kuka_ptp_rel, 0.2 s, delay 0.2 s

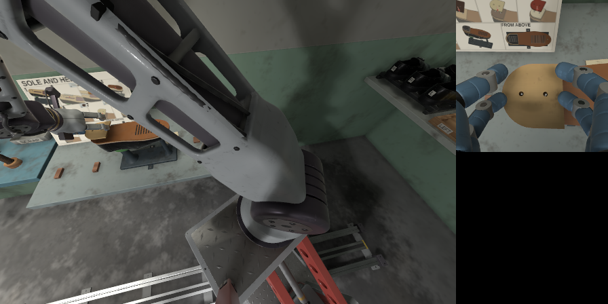R joints -41 36 100 119 -40 21, 838 311 247, 60 -24 -77, -39 -92 -2, 50, tips 18 -33 147, 18 33 147, -18 38 147, -18 -38 147. Torso joints 466. Base. Camera 241 148 644, 45 -33 -83, -60 -80 0

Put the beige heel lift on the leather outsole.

PTP_REL {A1 0.00, A2 0.47, A3 0.12, A4 -0.61, A5 0.28, A6 0.79}
GRIP(56.2)
SET_thumb({thumb_x 0.0, thumb_y -4.8, thumb_z 0.0})
SET_index({index_x 0.0, index_y 4.4, index_z -0.1})
SET_middle({middle_x 0.0, middle_y 3.6, middle_z 1.6})
SET_ring({ring_x 0.0, ring_y -3.4, ring_z 2.5})
